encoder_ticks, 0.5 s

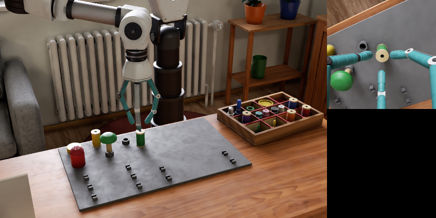R joints 70 76 -85 128 75 -81 23, 439 -363 928, 0 0 -100, 87 50 0, 36, tips 0 -24 200, 21 12 199, -22 13 199. Torso joints 440. Base. Camera 1405 -830 1534, -77 44 -46, 50 87 -1
2842,2915,1076,3509,2905,1125,2312,36,0,-24,200,21,12,199,-22,13,199,440,0,0,2048

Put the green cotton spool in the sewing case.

2828,2909,1068,3503,2888,1139,2315,36,0,-24,200,21,12,199,-22,13,199,440,0,0,2048
